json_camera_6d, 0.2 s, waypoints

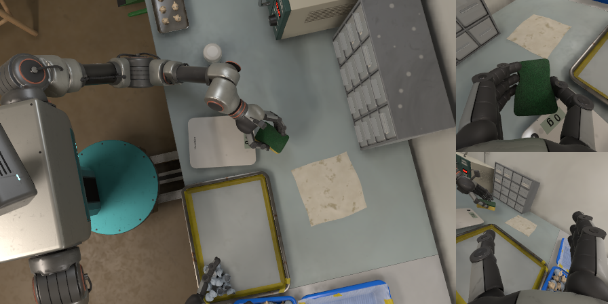R 9 354 1078, 78 -62 13, 59 64 -49, 126, tips 0 -75 145, 23 74 147, 0 74 147, -23 74 147. L 140 -48 1263, 70 48 54, -60 79 8, 49, tips 0 37 145, 23 -26 147, 0 -30 147, -23 -29 147. Camera 2104, 0 -9 -100
{"right": {"position": [0.009, 0.354, 1.078], "rotation": [-0.223, -0.459, -0.860, 0.587, 0.641, -0.495], "gripper": 0.126, "thumb": [0.000, -0.075, 0.145], "index": [0.023, 0.074, 0.147], "middle": [0.000, 0.074, 0.147], "ring": [-0.023, 0.074, 0.147]}, "left": {"position": [0.140, -0.048, 1.263], "rotation": [0.389, 0.378, -0.840, -0.604, 0.793, 0.077], "gripper": 0.049, "thumb": [0.000, 0.037, 0.145], "index": [0.023, -0.026, 0.147], "middle": [0.000, -0.030, 0.147], "ring": [-0.023, -0.029, 0.147]}}

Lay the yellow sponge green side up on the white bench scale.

{"right": {"position": [0.009, 0.354, 1.077], "rotation": [-0.223, -0.460, -0.859, 0.587, 0.641, -0.495], "gripper": 0.126, "thumb": [0.000, -0.075, 0.145], "index": [0.023, 0.074, 0.147], "middle": [0.000, 0.074, 0.147], "ring": [-0.023, 0.074, 0.147]}, "left": {"position": [0.089, -0.048, 1.262], "rotation": [0.393, 0.382, -0.837, -0.612, 0.788, 0.072], "gripper": 0.034, "thumb": [0.000, 0.034, 0.145], "index": [0.023, -0.026, 0.147], "middle": [0.000, -0.027, 0.147], "ring": [-0.023, -0.026, 0.147]}}
